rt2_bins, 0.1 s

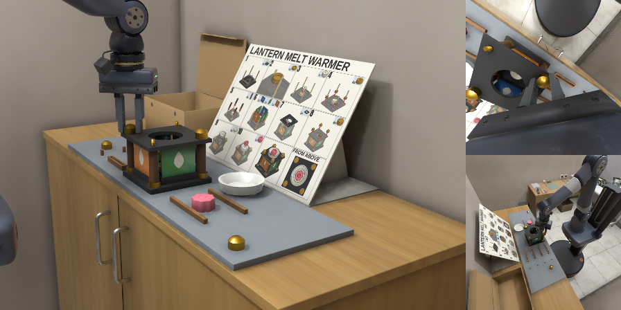R 432 25 123, 0 0 -100, -77 64 0, 26. Base. Camera -37 -1075 414, 53 80 -29, 84 -55 1

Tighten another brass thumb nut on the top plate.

0 128 128 128 128 128 128 223 128 128 128
